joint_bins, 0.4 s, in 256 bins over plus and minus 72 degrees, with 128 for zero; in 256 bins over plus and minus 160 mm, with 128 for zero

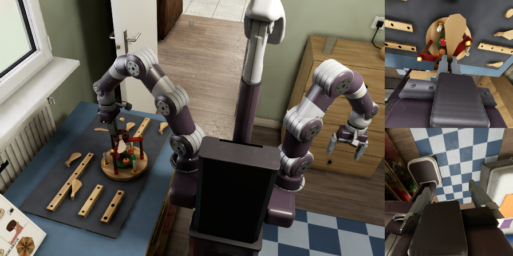R joints 54 -4 14 125 1 45 -54, 217 -380 299, 0 0 -100, 0 -100 0, 94. L joints 69 25 11 100 1 46 16, 200 571 216, -1 -7 -100, 100 -7 0, 11. Torso joints 668. Base. Camera -796 49 1166, 75 13 -65, 21 -98 5

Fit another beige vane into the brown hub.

128 128 128 128 128 128 128 255 128 127 127 128 128 130 128 70 128 128 128 128
